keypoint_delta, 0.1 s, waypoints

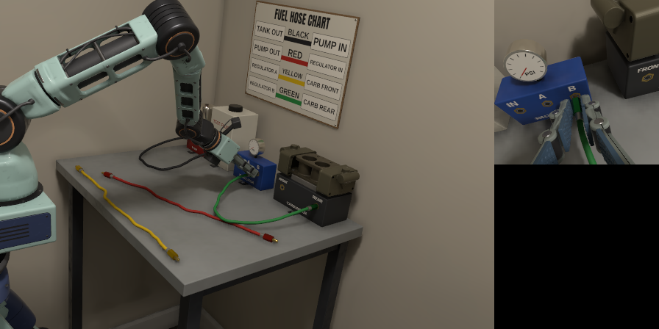R 70 512 1368, 63 58 51, 63 1 -78, 15. Base. Camera 580, 4 34 94, 99 -12 0

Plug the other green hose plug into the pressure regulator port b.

R519500499497493504478499527 B500500500
